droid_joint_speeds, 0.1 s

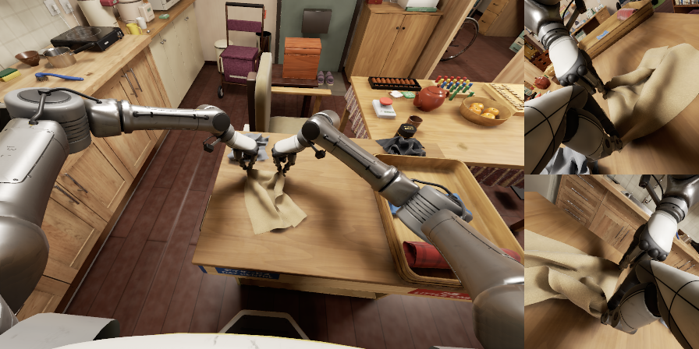R joints 47 27 -44 88 73 -71 -36, 649 -34 38, -1 0 -100, 7 100 0, 0, tips 17 42 135, 18 56 136, 7 48 68, -11 47 60. L joints 73 46 -87 90 109 -38 -43, 651 95 40, 0 0 -100, -7 100 0, 0, tips 17 -41 134, 18 -56 135, 7 -48 68, -11 -47 60. Torso joints 744. Base. Camera 134 6 637, 63 4 -78, 7 -100 0

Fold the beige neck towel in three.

[0.00, -0.03, -0.01, -0.12, 0.01, 0.04, -0.09, 1.00, 0.000, 0.000, 0.000, 0.000, 0.000, 0.000, 0.000, 0.000, 0.000, 0.000, 0.000, 0.000, -0.05, -0.07, 0.04, -0.13, 0.02, -0.03, -0.09, 1.00, 0.000, 0.000, 0.000, 0.000, 0.000, 0.000, 0.000, 0.000, 0.000, 0.000, 0.000, 0.000, 0.000, 0.000, 0.000, 0.00]
